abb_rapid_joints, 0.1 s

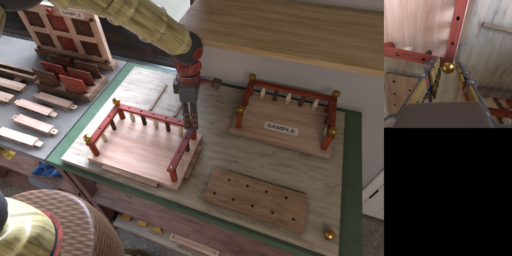R joints 37 17 33 88 0 41 -126, 490 -343 948, 0 0 -100, 100 -2 0, 35. Torso joints 252. Camera -93 -439 1623, 62 11 -77, 11 -99 -5
MoveAbsJ [36.9,16.6,33.4,88.3,0.2,41.2,-126.1], vmax, fine, tool0;
g_MoveTo 35.4;
Set_torso [251.8];

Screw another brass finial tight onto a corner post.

MoveAbsJ [36.9,16.6,33.4,88.3,0.3,41.3,-142.7], vmax, fine, tool0;
g_MoveTo 14.4;
